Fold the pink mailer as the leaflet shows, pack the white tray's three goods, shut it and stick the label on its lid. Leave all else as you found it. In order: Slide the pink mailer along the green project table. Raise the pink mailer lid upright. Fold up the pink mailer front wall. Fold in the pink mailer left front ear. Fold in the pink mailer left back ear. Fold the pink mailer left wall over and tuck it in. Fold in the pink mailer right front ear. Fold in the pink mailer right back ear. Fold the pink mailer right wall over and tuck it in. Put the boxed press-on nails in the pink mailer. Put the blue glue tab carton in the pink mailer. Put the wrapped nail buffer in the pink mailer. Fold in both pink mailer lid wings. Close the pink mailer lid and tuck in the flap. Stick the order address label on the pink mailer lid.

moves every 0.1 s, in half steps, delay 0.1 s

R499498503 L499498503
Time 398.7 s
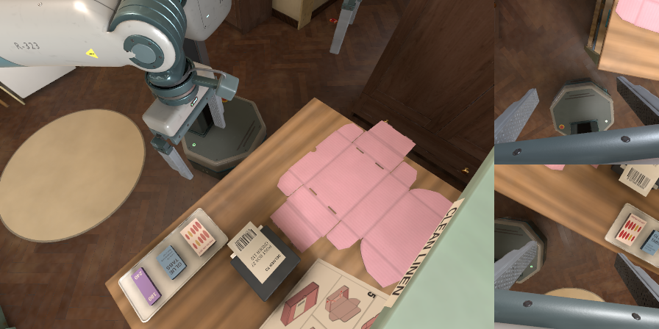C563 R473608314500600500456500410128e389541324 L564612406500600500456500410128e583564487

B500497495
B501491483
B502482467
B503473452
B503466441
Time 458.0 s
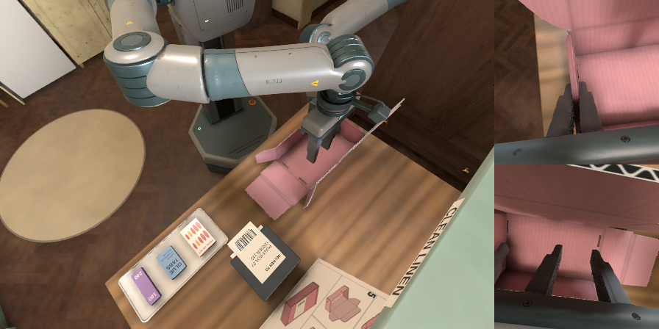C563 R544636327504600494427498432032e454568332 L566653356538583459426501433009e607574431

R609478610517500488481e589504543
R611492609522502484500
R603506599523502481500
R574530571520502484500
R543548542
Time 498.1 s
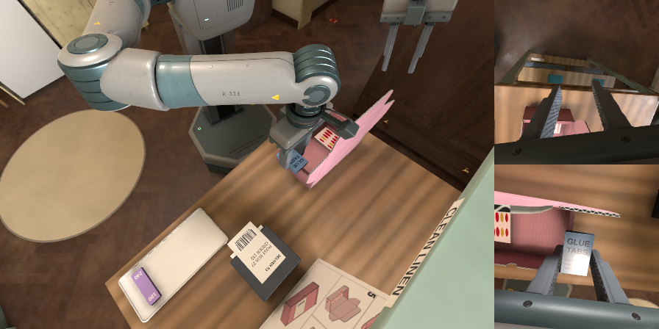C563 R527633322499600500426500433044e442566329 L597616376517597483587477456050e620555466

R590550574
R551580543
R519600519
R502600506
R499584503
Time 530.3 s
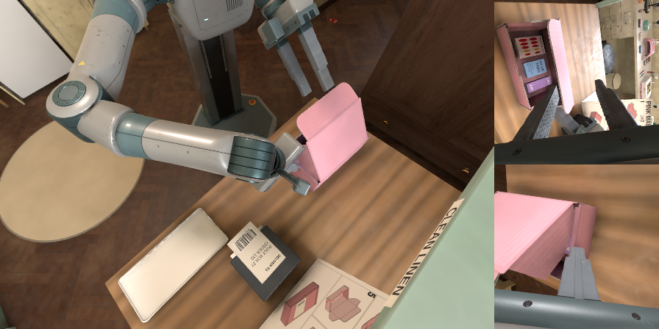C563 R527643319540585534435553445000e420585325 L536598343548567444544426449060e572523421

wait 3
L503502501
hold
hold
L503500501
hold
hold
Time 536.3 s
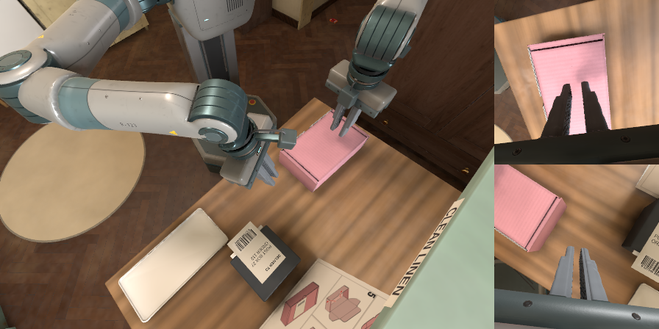C563 R510628304531595502460515410010e408569326 L556632340501600499565498424017e592557417

R435490436408434505500e404500517 L560498502
R439498441410434504512e401514520 L532498501
R441506442410434504500e388532525 L513500502
R442512444410436502511e384550531
R445516447411436502500e382560538
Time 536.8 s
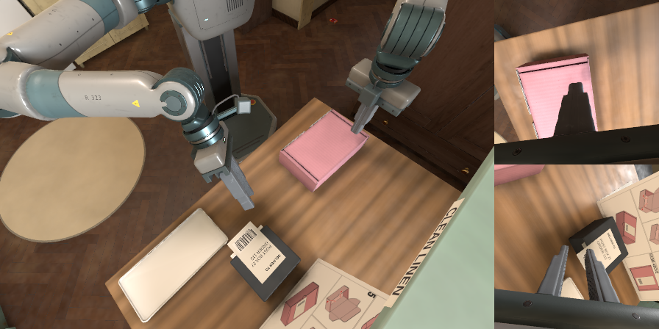C563 R496627289539580455509448415039e387569330 L568632340503600497564496424000e596558421

R449518452414438503505
R459520462429448504500
R470524475446462502500
R483518487466476501500
hold
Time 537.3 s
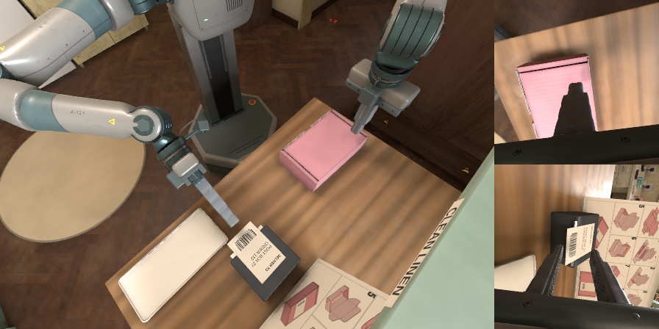C563 R487631280559553439534415460044e366581338 L568632339503600497564496424000e596558421

hold
hold
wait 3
L499496503
R501496504 L498496505
hold
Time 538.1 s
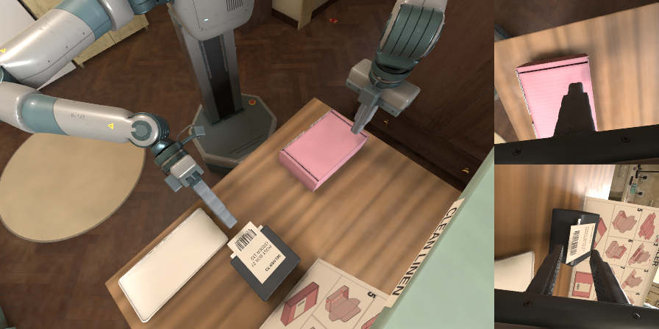C563 R486632279561550438536414465044e363583339 L568632339503600497564496424000e596558421

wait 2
L501498502
hold
R504500501
R516512486
R530524470500502500500
R537530466
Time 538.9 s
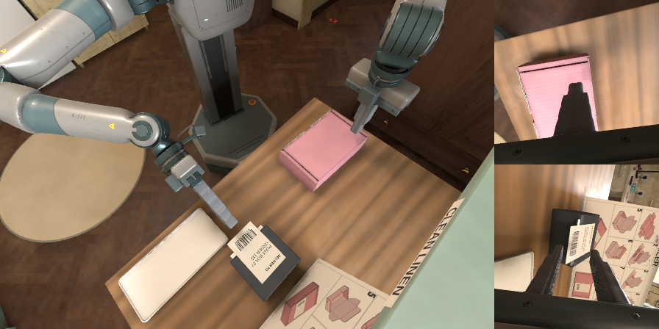C563 R487633279561550438536414465044e364583339 L567632340503600497564496424000e596558421

R535526466
R522516479
hold
R504500501499500498500
hold
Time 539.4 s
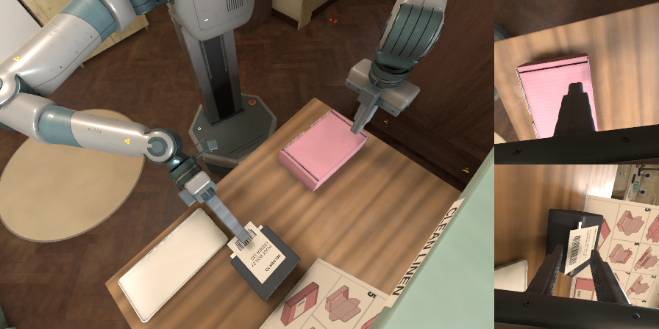C563 R492638273560550438535414464044e371586335 L568632340503600497564496424000e596558421

hold
R501498502500500500460
R501498502500500500460
R501496502500500500470
hold
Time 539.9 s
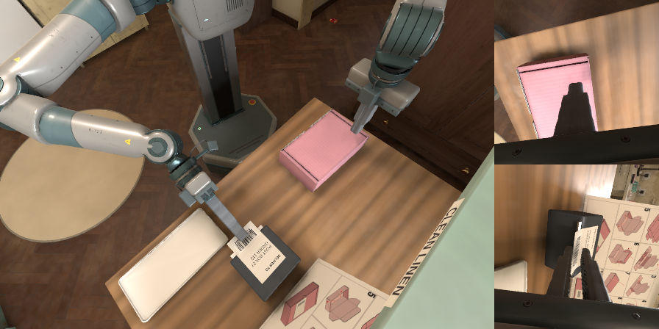C563 R493638272560550438535413464002e371586335 L568632340503600497564496424000e596558421

R498502505
R498488505
R498472505
R498452505
R498438505e502460499 Le496502495
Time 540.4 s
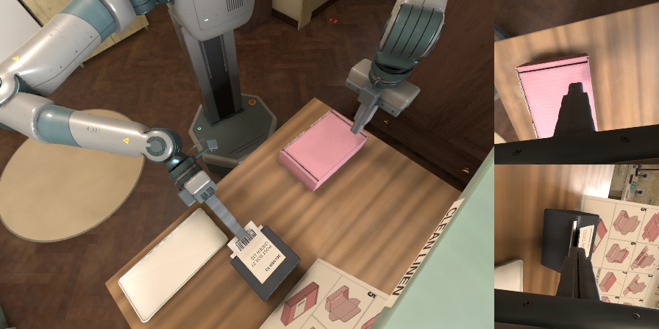C563 R493635272561550438535413464000e371585335 L568632339503600498564496424000e596558421

R499424504
R501414504
R503412503
R501416504
R501440504
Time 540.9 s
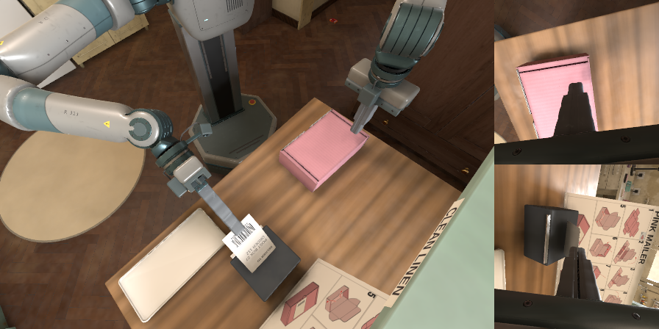C563 R492620272560550438535413464000e370577336 L568632340503600497564496424000e596558421

hold
hold
hold
R501496502
hold
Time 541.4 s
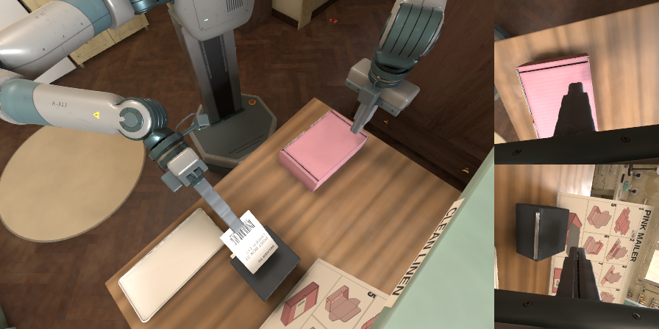C563 R492614272560550438535413464000e370573336 L568632340503600497564496424000e596558421

R514496516
R536496542501502502500
R564496573
R588496598503504503500e582486467
R600496613e602486464
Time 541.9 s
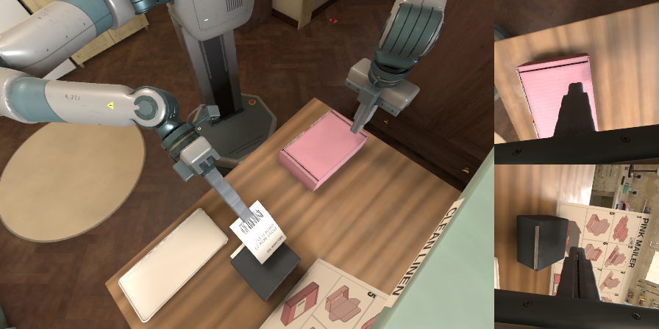C563 R499614279560551438535414463000e373573335 L567632340503600497564496424000e596558421

R605498622501504502500e623488463
R604504626501504502500e632490466
R603506629500504500500e642492471
R601508630500504500500
R600510632500504500500
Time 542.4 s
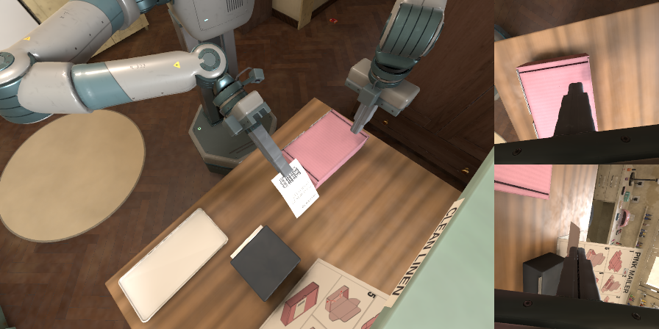C563 R520615304557552437535415461000e397570327 L568632340503600497564496424000e596558421

R597514629
R589520625497502499500
R577524617e648516511
R563522601497502497500e625520513
R546518575e591514512
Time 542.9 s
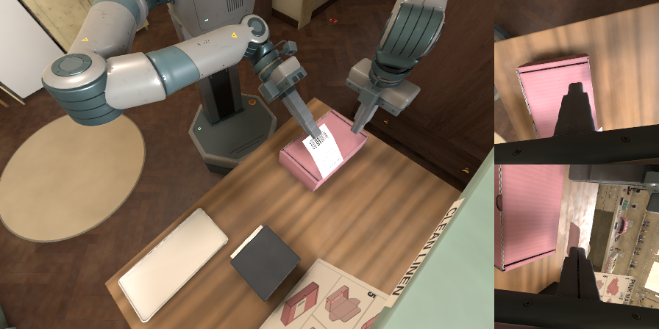C563 R539619329556551435534414462000e428572326 L568632340503600497564496424000e596558421

R524512544
R509504520
hold
hold
hold
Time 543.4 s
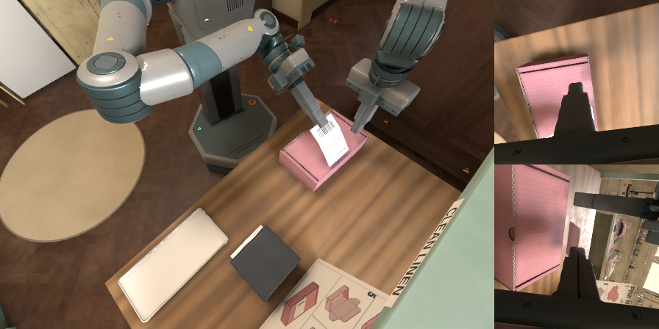C563 R543621336556550434533414462000e441573328 L568632340503600497564496424000e596558421

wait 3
R498498501
hold
hold
R496514501499498498500
R493528505
R489542510497498499500
R484546516497498497500 L495498498
